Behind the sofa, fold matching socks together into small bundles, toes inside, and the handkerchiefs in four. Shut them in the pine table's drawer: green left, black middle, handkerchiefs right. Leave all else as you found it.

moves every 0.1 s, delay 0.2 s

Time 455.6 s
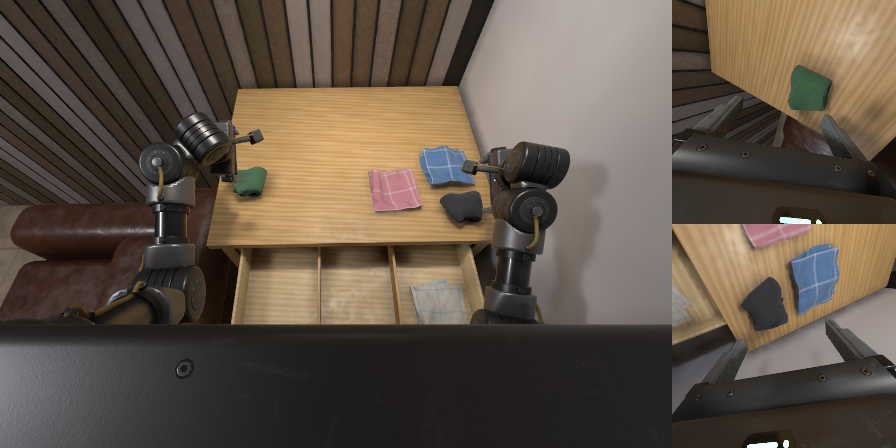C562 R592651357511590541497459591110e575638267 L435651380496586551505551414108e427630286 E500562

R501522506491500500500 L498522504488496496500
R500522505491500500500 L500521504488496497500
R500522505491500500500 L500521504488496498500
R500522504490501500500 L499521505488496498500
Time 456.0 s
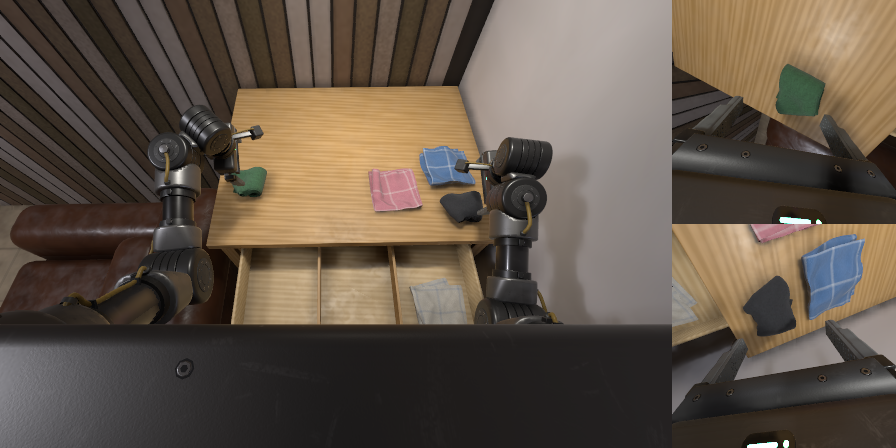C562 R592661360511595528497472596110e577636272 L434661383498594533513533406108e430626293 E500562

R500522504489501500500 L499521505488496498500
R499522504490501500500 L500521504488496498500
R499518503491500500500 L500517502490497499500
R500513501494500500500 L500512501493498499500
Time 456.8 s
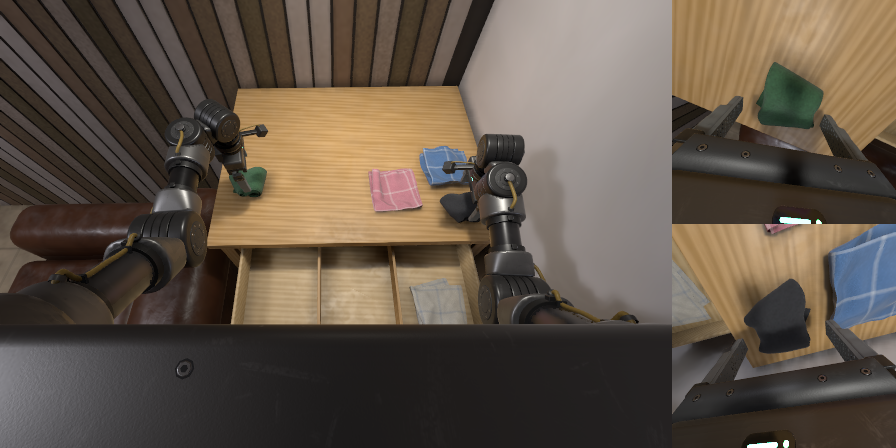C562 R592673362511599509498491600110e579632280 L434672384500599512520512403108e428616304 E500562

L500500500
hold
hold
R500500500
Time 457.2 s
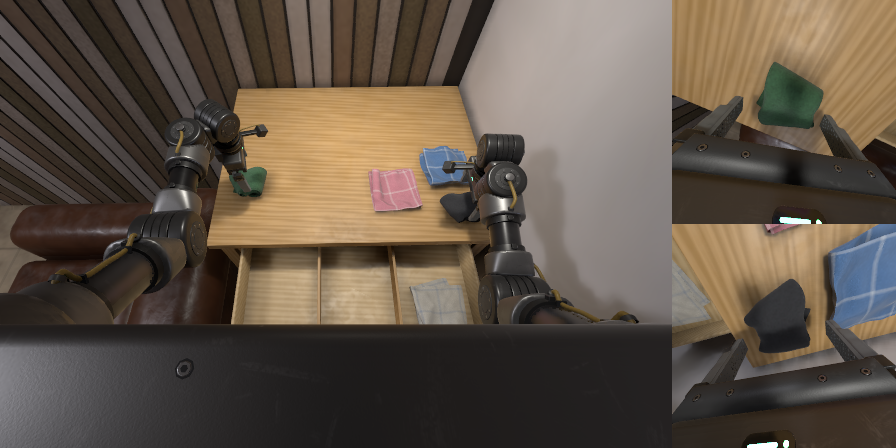C562 R592673362511599509498491600110e579632280 L434672385500599512520512403108e428616304 E500562

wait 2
R500504501499500500500 L500504499499500501500
R500508501497500500500 L500508498497500501500
R500513501496500501500 L500513498496501500500
R501517500496500501500 L499516498496501500500
R500518500497500501500 L500519498496501500500
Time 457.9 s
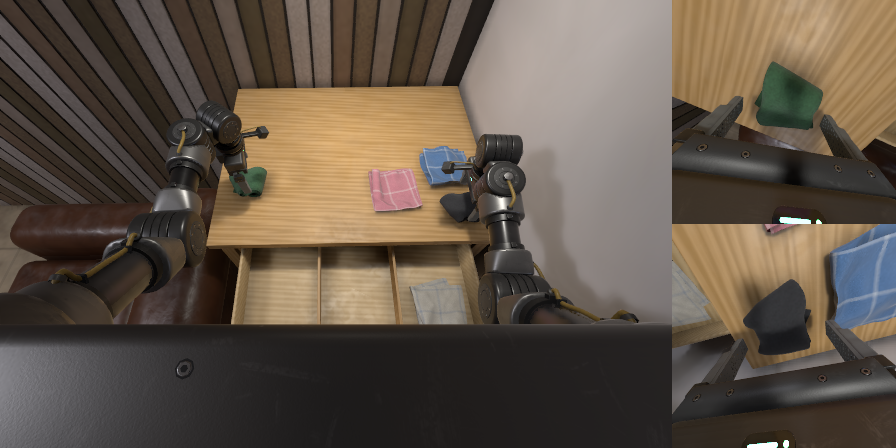C562 R592675362511599507498493600110e579631282 L434674384499600510520509402108e427615306 E500562

R500518500498500501500 L500519499496500500500
R500518500498500501500 L500518500497500500500
R500518499498500501500 L500518500
R500514500 L500515500499500500500
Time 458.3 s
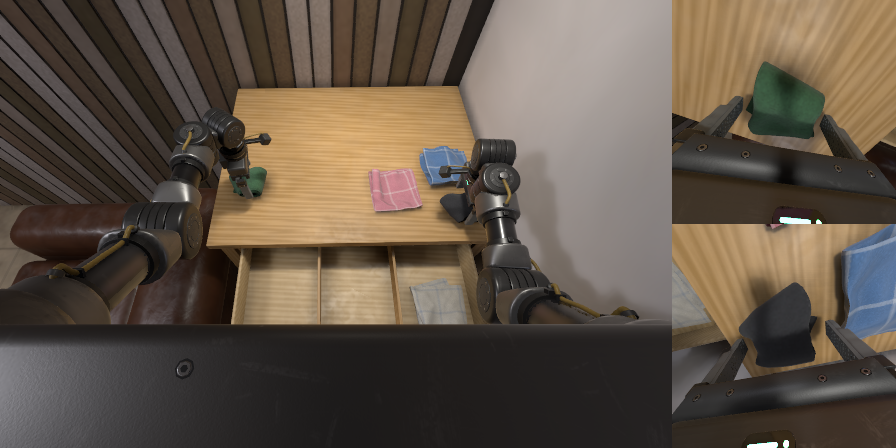C562 R592682362510599503498498600110e578630284 L434682384500600504519504402108e426611309 E500562

R500510500 L500511500
R500505500 L500505500
hold
hold
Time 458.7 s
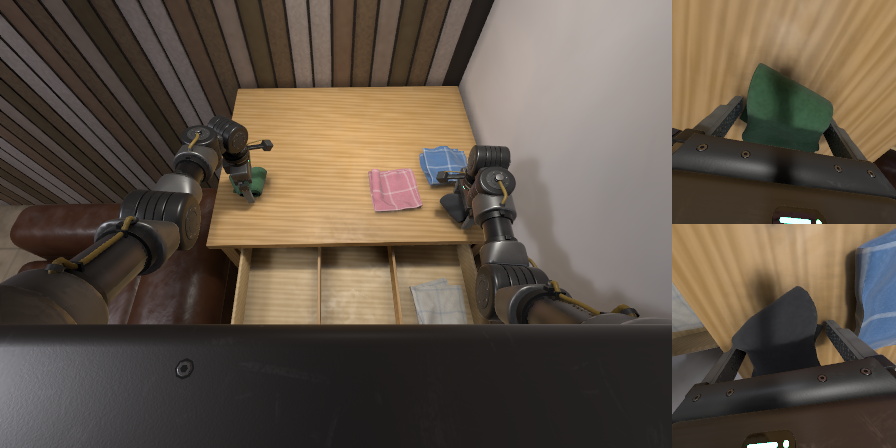C562 R592688362509600501498499600110e577630285 L434688383500600502519502402108e427609311 E500562

hold
R500500500499500500486 L500500500500500500488
hold
hold
hold
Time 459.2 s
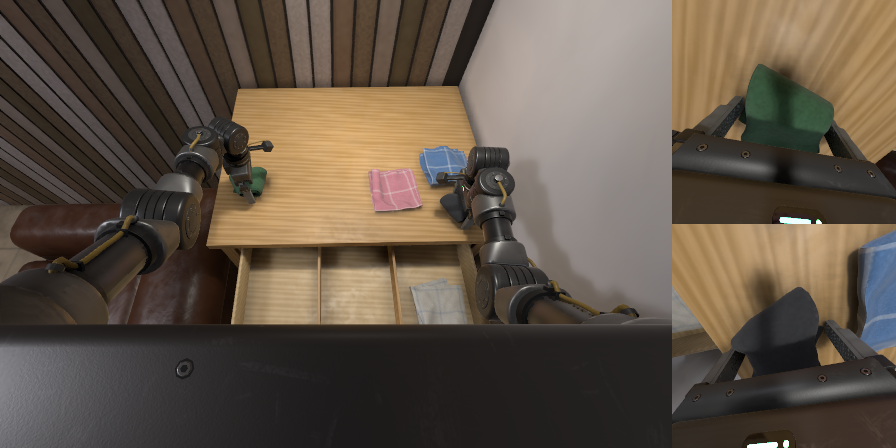C562 R592688362509600501498500600107e578629285 L434688384500600502519502402103e427609311 E500562

hold
hold
R500500500500500500490 L500500500500500500486
R500500500500500500490
R500500500500500500495 L500500500500500500497
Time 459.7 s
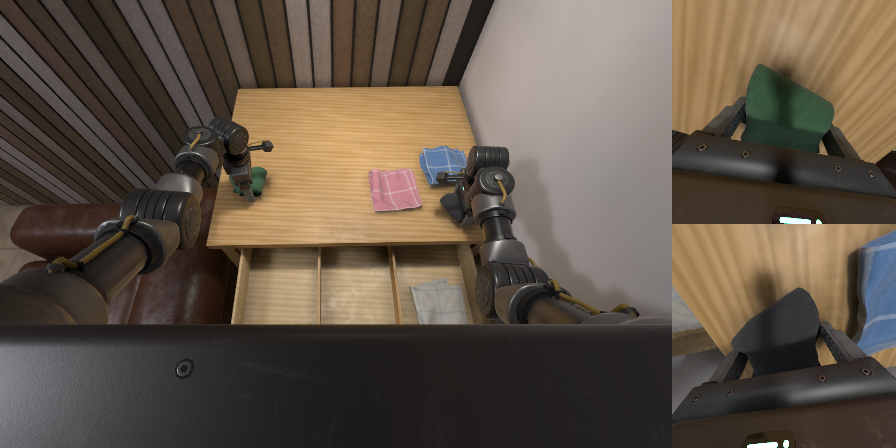C562 R592688362509600500498500600089e578629285 L434688384500600502519502402089e427609311 E500562

L500500499500500500490
hold
L500500500500500500509
hold
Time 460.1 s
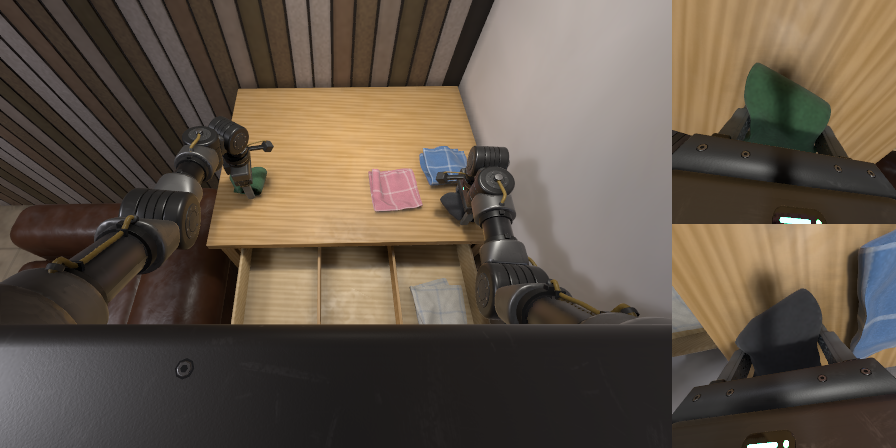C562 R592688362509600500498500600081e578629285 L434688383499600502519502402073e427609311 E500562

hold
hold
hold
R500499499500500500490 L500500499500500500490
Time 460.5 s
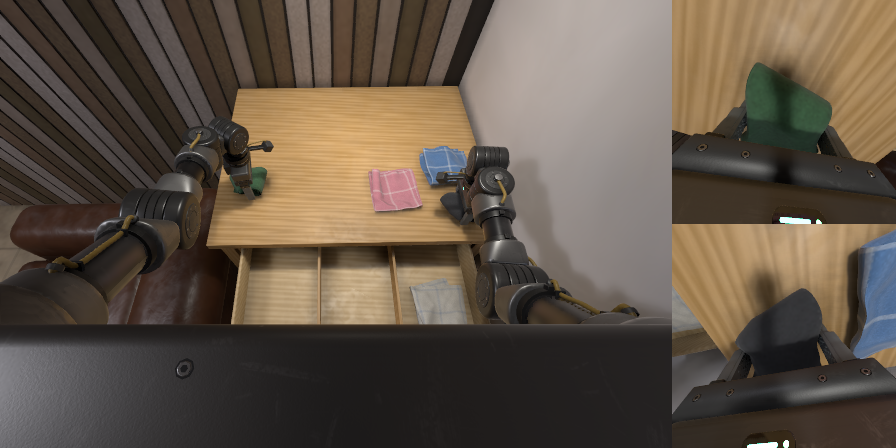C562 R592688363509600500498500600081e578629285 L434688384499600502519502402082e427609311 E500562

R500499499500500500490 L500500499500500500490
R500500500500500500490 L500500500500500500490
R500500500500500500495 L499499500500500500492
hold
L500500500
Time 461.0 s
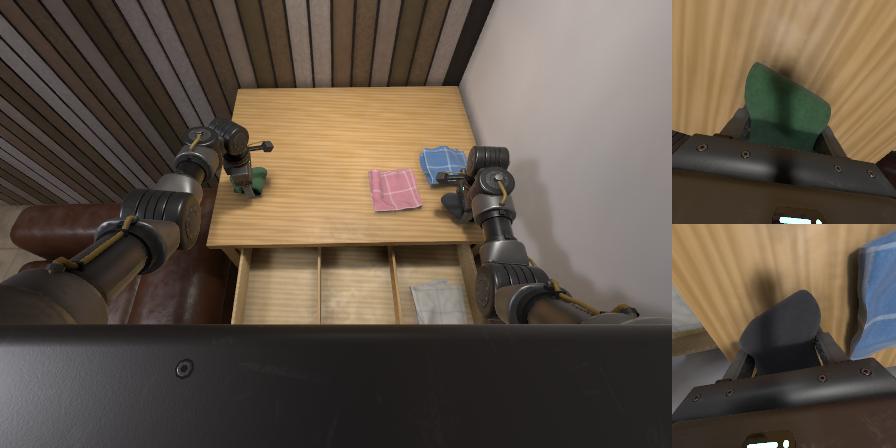C562 R592688362509600500498500600066e578629285 L434688384499600502519502402072e427609311 E500562

hold
L500500500500500500503
hold
R500500500500501500490 L500500500500500500490
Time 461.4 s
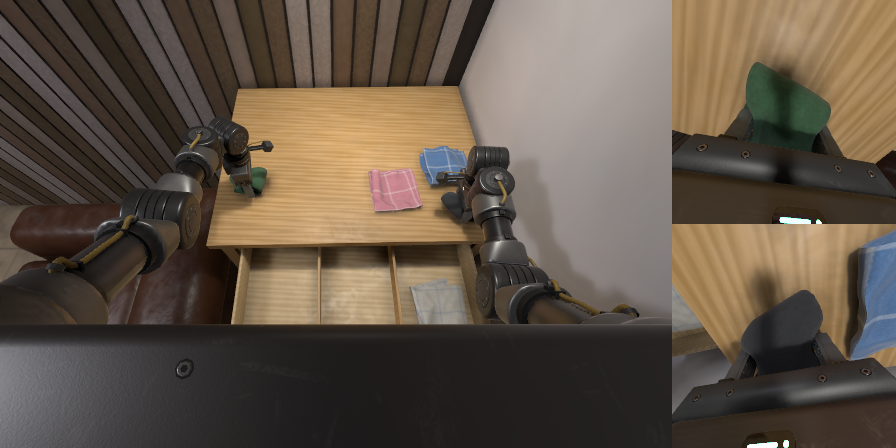C562 R592688362509600500498500600066e578629285 L434688384499600502519502402066e427609311 E500562

R500500500500501500490 L500500500500500500490
R500500500500500500490 L500499500500500500490
R500500500500499500496 L500500500500500500490
hold
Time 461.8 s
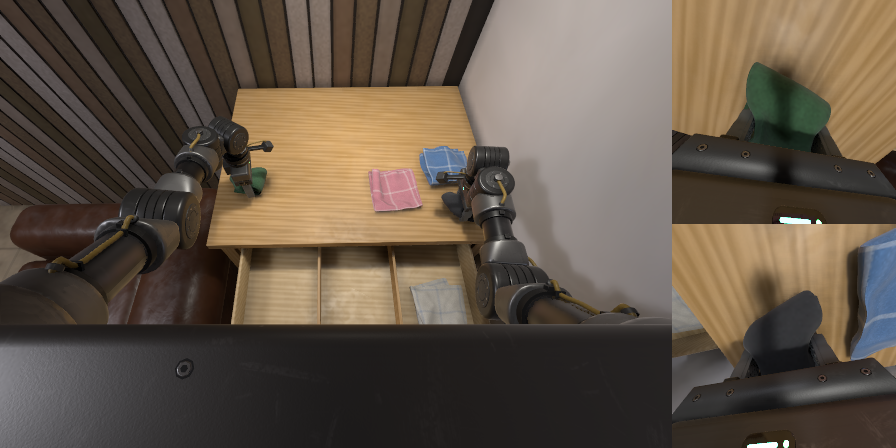C562 R592688362509600500499500600057e578629285 L434688384499600502519502402059e427609311 E500562

hold
hold
R500500500500501500490 L500499499500500500490
hold
R499500500500500500497 L500500500500500500497
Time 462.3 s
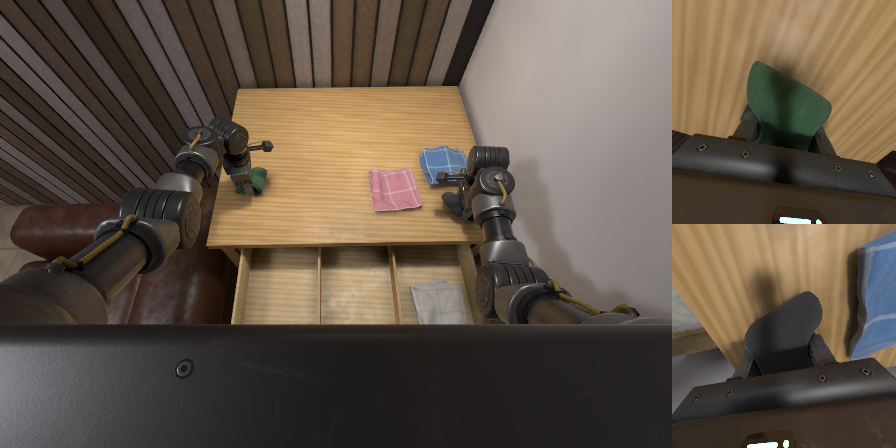C562 R592688362509600500498500600046e578629285 L434688384499600502519502402046e427609311 E500562

hold
hold
hold
hold
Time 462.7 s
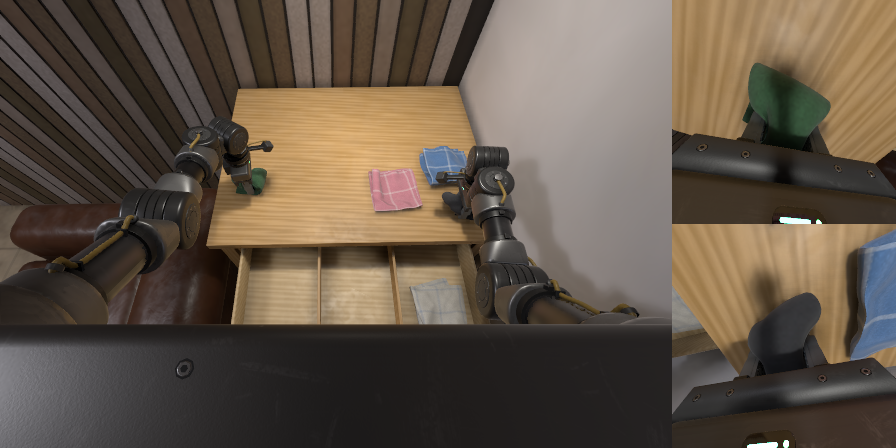C562 R592688362509600500499500600041e577629285 L434688384499600502519502402041e427609311 E500562

hold
R500495499502500501500 L501495499503500500500
R500490497504500501500 L502490496505500501500
R498486494506500501500 L504487490509500501500
R496486490507499501500 L506486485511501500500
R494489487507499501500 L508490480510501500500
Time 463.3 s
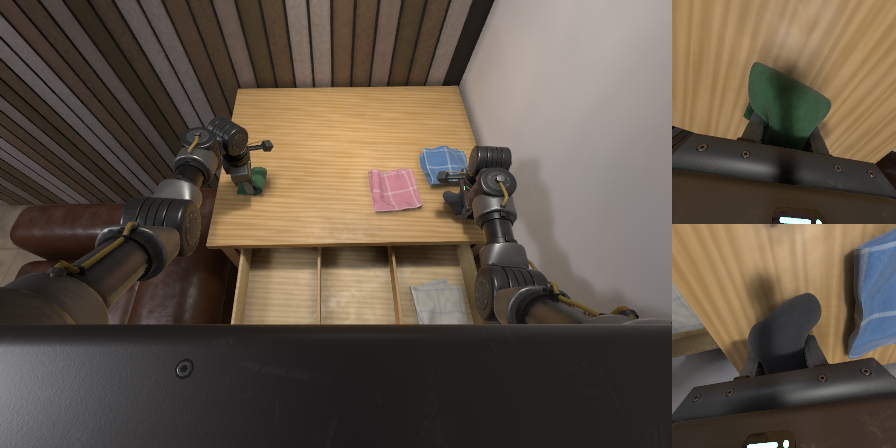C562 R592685362508600504499496600041e577631281 L435685383499600507519507402041e426616304 E500562

R494493486506500500500 L509494477509502500500
R493497487504500500500 L511498476507502500500
R493498487503500500500 L510499475505502499500
R492499487503500500500 L510499475504502499500
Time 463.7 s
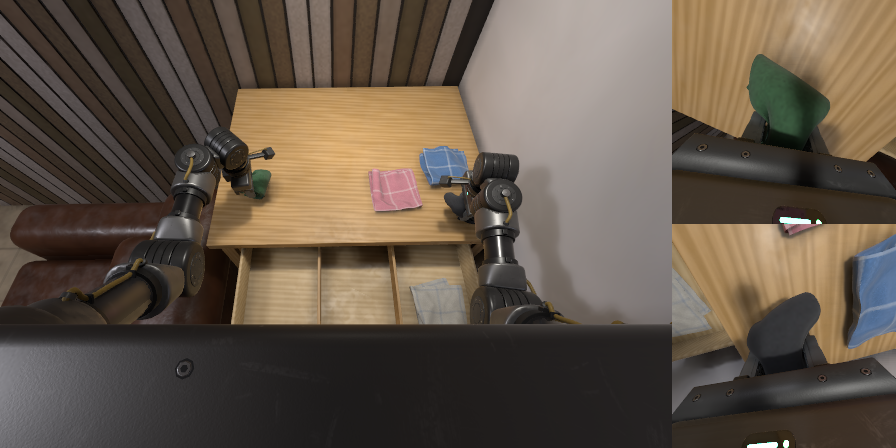C562 R590681357507599513498487599041e574636272 L438681375499598521517521404041e426628289 E500562

R492499486 L510500475503502499500
R492499486501500500500 L510500474502502499500
R493500487501500500500 L510500475501503499500
R494500490 L508500480
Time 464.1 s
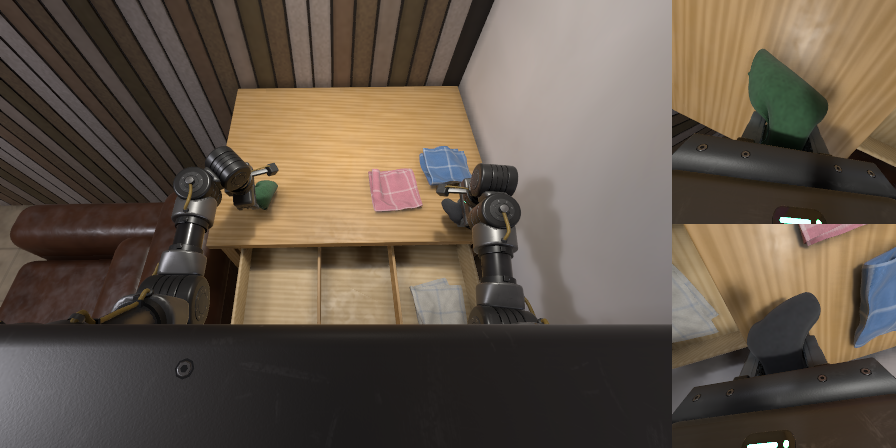C562 R586681351507598517498484599041e573638265 L442681365501596526515526405041e429634277 E500562

R496500492 L505500485500502499500
R498500496 L503501492
R499501498
L500500500
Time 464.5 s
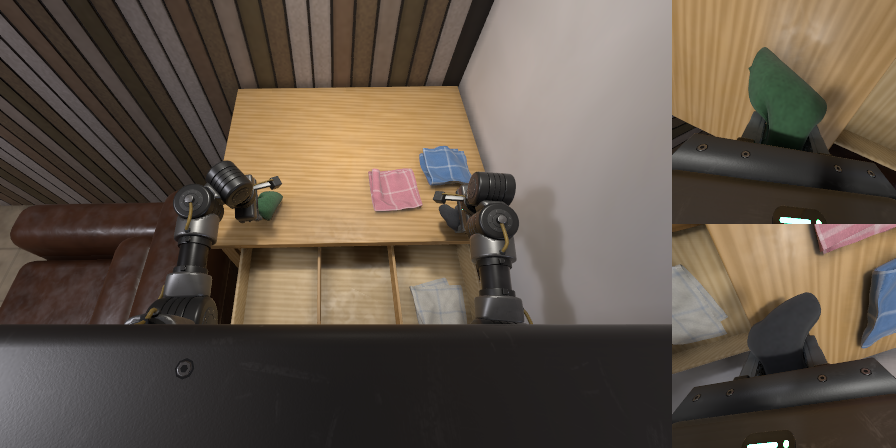C562 R584681348507598518498483598041e572639261 L445681357503596527512527404041e433637271 E500562

hold
hold
hold
R494497497 L501499495
R488496495 L501499490501500500500
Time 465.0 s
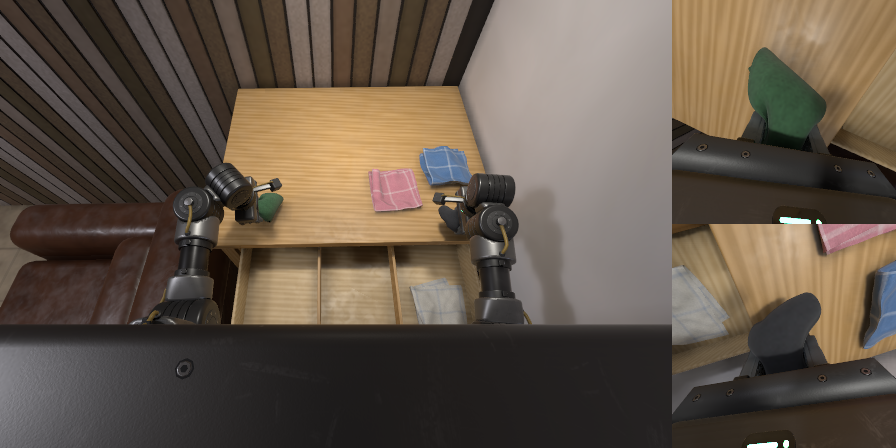C562 R584681347507598517498483598041e572639261 L445681357503596527512526404041e433637271 E500562

R481494491500500501500 L502498484501501500500
R476492489 L502498480501501499500
R472491487500499502500 L502498478501501499500
R472493487e499502490 L502498478501501500500
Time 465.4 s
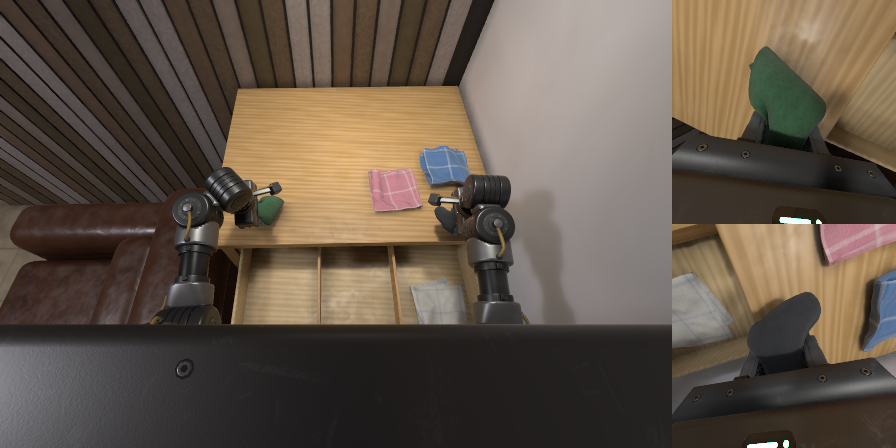C562 R577679344506598517498483598041e572640258 L446680351504596528511528405041e436639265 E500562

R472494487500500502500e500501491 L502498479501502500500
R472496487 L502499480
R472497487500500502500 L502500480
R472499487 L502500480500501500500
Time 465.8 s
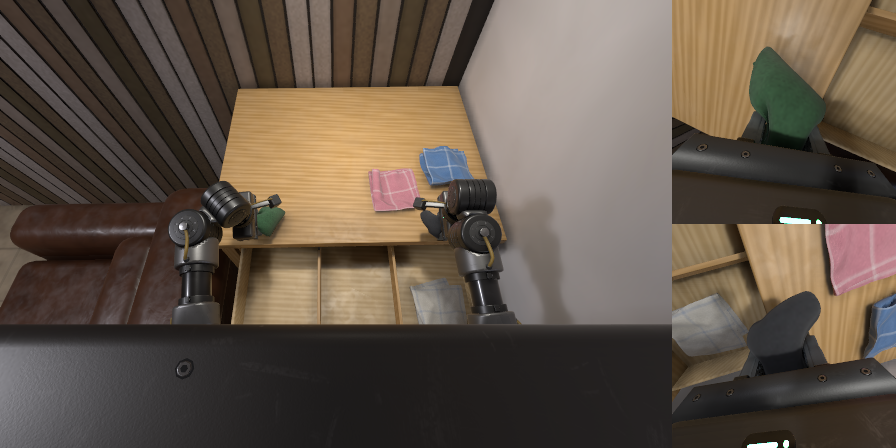C562 R567677340505598517498483598041e571641254 L446680343504595529510529405041e441640256 E500562

R471500486 L501500482
R471500487499500501500 L502500483500501500500
R471500487499500502500 L501501484
R471500488500499502500 L502501484499501500500
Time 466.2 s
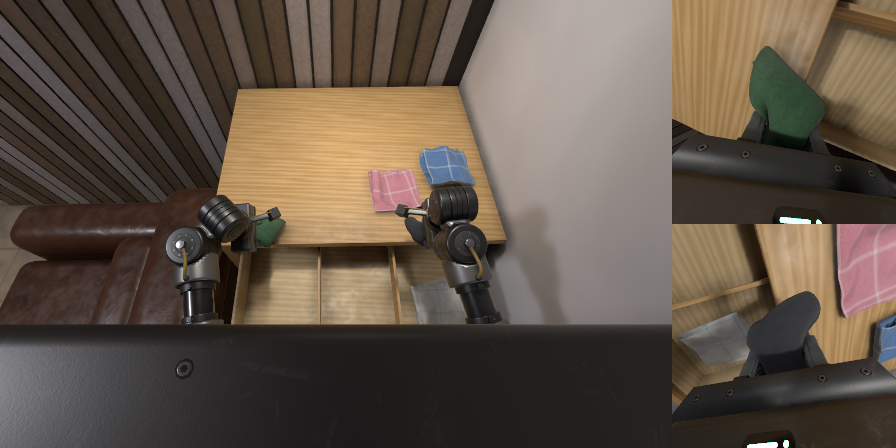C562 R556676334503598518498482598041e572641251 L447680336505595530509529405041e444641249 E500562

R471501487500499502500 L501501484
R472501487 L501501484
R472501486500500502500 L501501484500501500500
R472501486 L501501485
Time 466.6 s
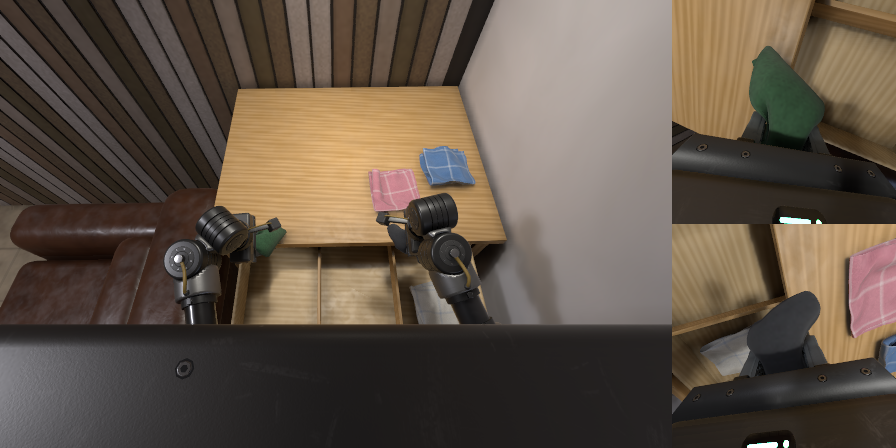C562 R544676329501599517498483599041e571641249 L447680329505596529508528404041e448641243 E500562

R471502486 L501502484499501500500
R472502486500500501500 L501502484
R500500500500500500500 L500500500500500500500
hold
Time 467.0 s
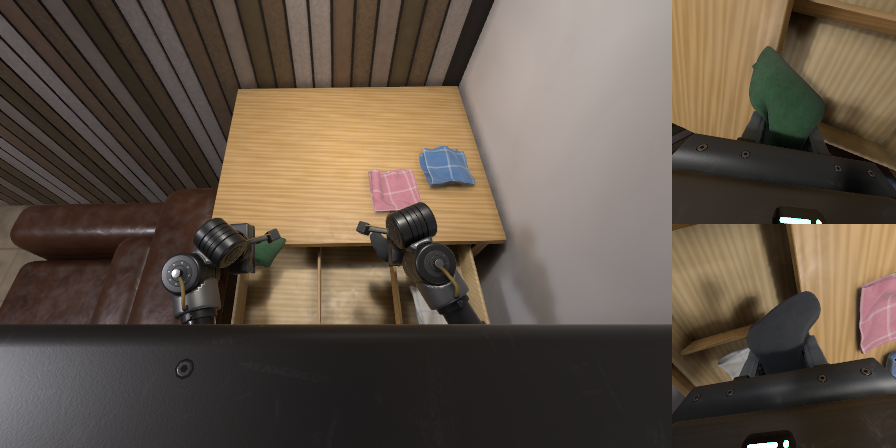C562 R531677323500598518499482598041e571641249 L448681322506596528506528404041e451641238 E500562

hold
hold
hold
hold
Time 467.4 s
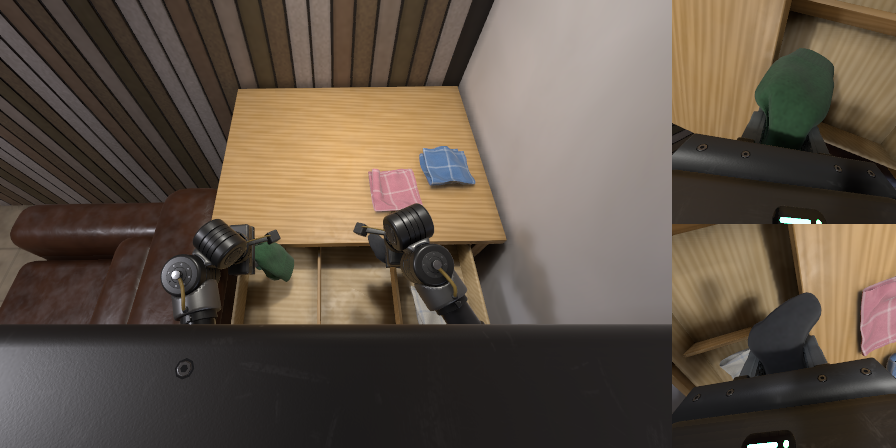C562 R534677324500598517499483598041e571641249 L448681324506596528507528404041e450641239 E500562

hold
hold
hold
hold
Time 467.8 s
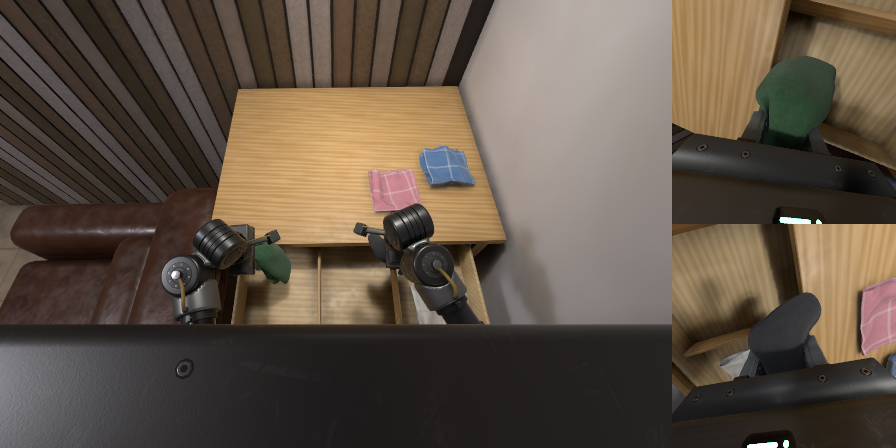C562 R534677324500598517499483598041e571641249 L448681324506596529507528404041e450641239 E500562

hold
hold
hold
hold
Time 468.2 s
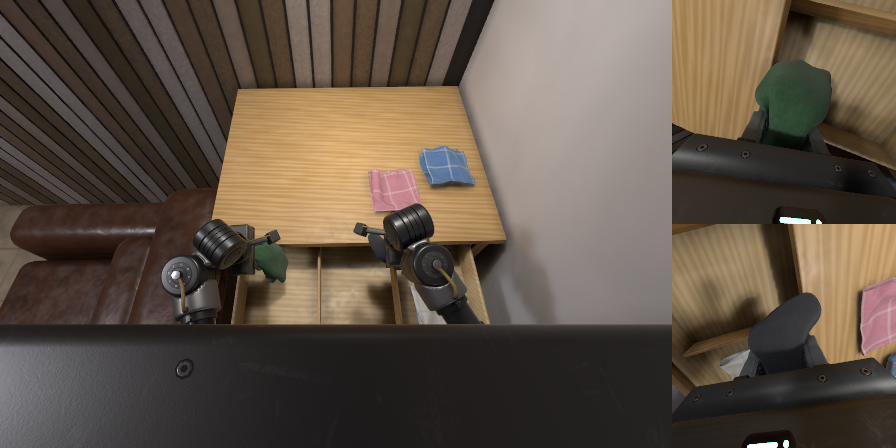C562 R534677324500598517499483598041e571641249 L448681324506596529507528404041e450641239 E500562

hold
hold
hold
hold
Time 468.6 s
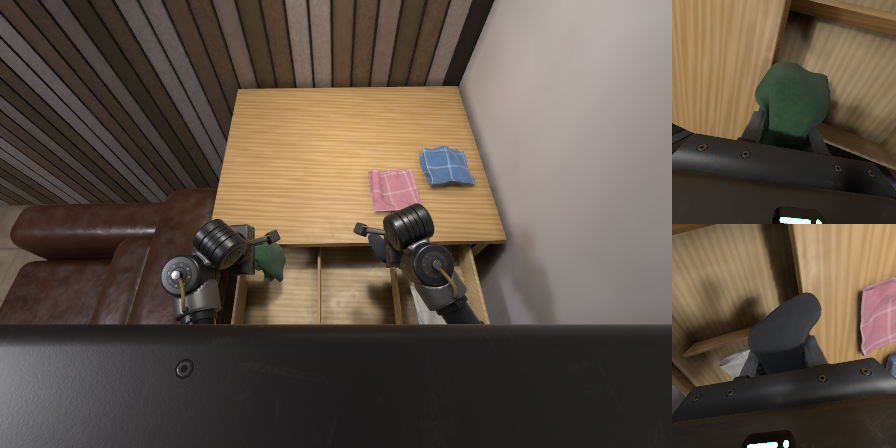C562 R534677324500598517499483598041e571641249 L448681324506596528507528404041e450641239 E500562

hold
hold
hold
hold
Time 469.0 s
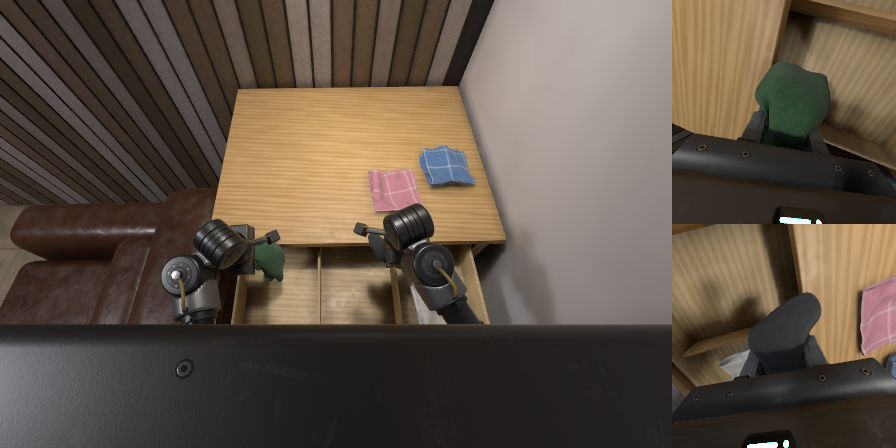C562 R534677324500598517499483598041e571641249 L448681324506596529507528404041e450641239 E500562

hold
hold
hold
hold
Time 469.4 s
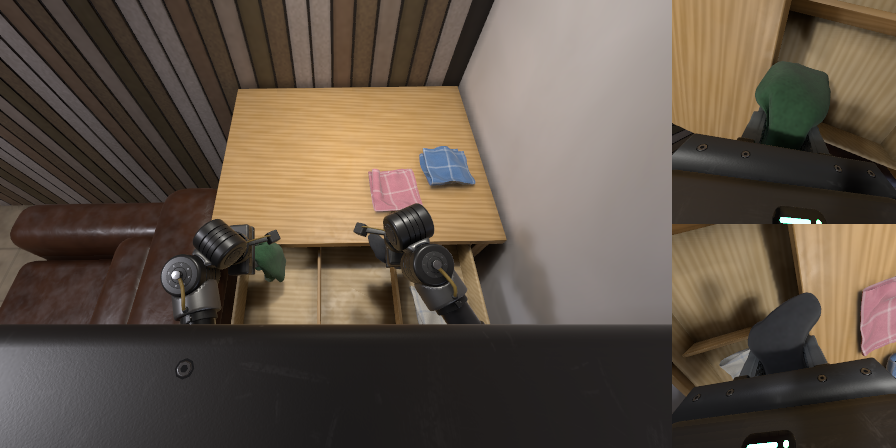C562 R534677324500598517499483598041e571641249 L448681324506596529507528404041e450641239 E500562

hold
hold
hold
hold
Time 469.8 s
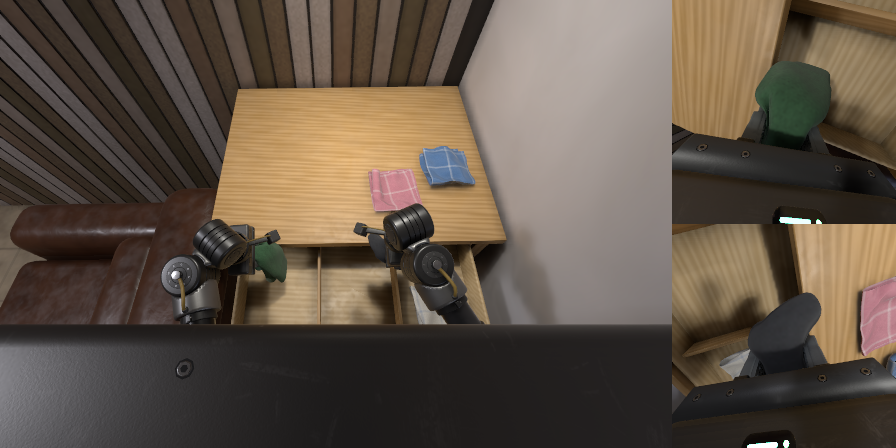C562 R534677324500598517499483598041e571641249 L448681324506596529507528404041e450641239 E500562

hold
hold
hold
hold
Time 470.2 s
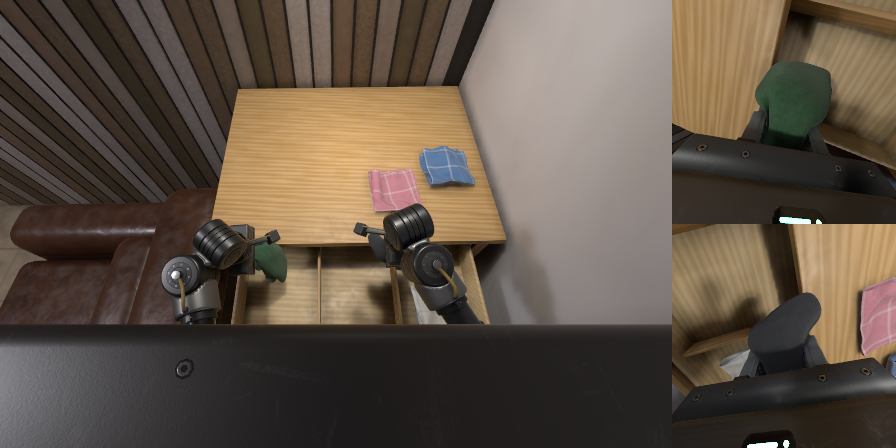C562 R534677324500598517499483598041e571641249 L448681324506596529507528404041e450641239 E500562

hold
hold
hold
hold
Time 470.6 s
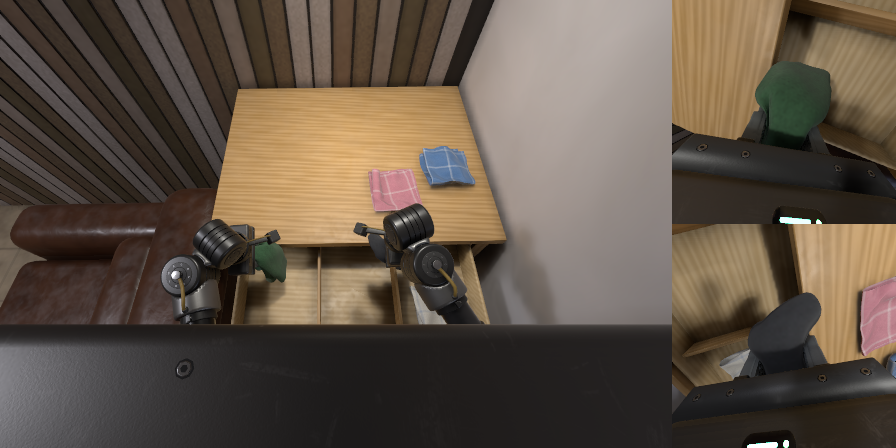C562 R534677324500598517499483598041e571641249 L448681324506596529507528404041e450641239 E500562

hold
hold
hold
hold
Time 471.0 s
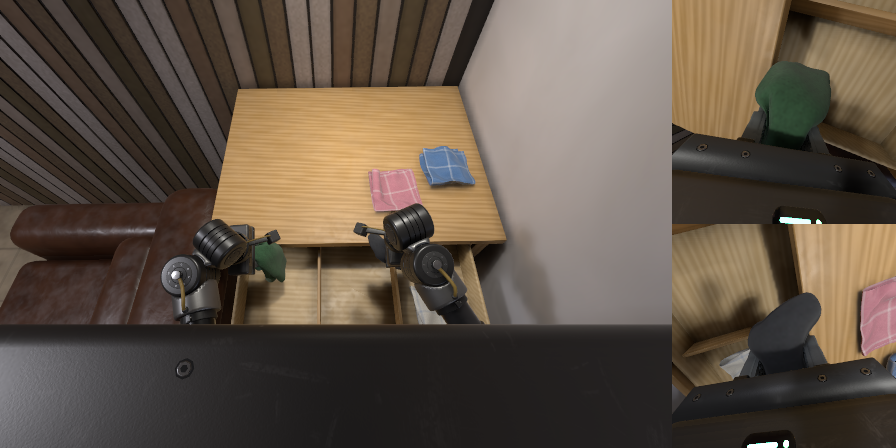C562 R534677324500598517499483598041e571641249 L448681324506596529507528404041e450641239 E500562

hold
hold
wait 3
R496500498 L500500498501500500500
R490500496501500500500 L500500496502500500500
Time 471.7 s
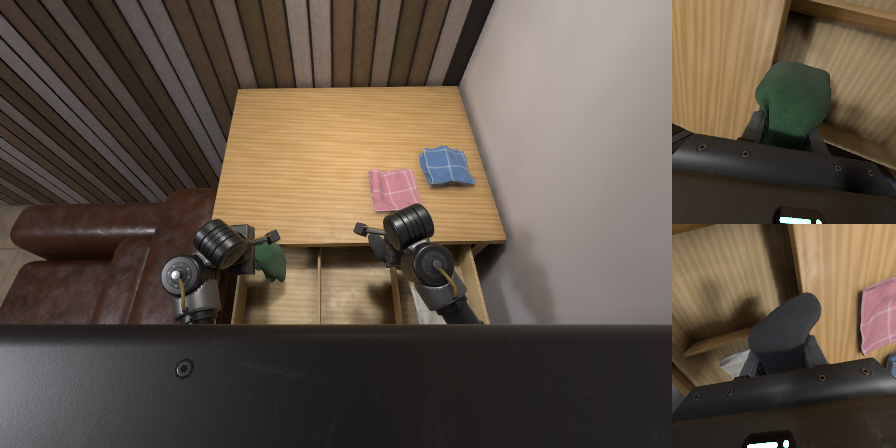C562 R534677324500598517499483598041e571641249 L448681324506596529507528404041e450641239 E500562

R484500493502500501500 L498500493503500500500
R480501491 L498500492503500500500
R478502489501500501500 L498501491503500500500
R477502489502500501500 L499502491503501500500
